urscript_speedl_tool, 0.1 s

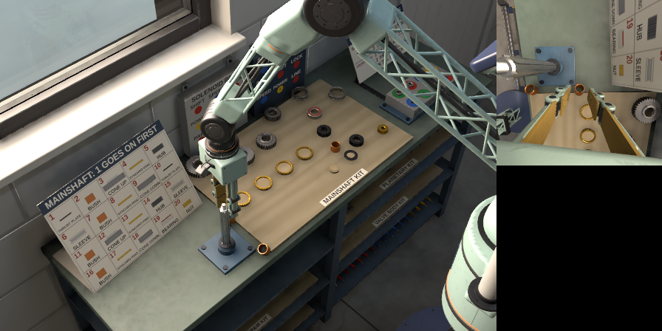R -91 1447 1174, 0 100 0, -56 0 83, 47. Camera 1531, -1 74 68, 100 2 0

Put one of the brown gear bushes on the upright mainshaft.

speedl(in_tool([-0.002, 0.000, 0.018, 0.00, 0.00, 0.00]), a=5)
rq_move(187)
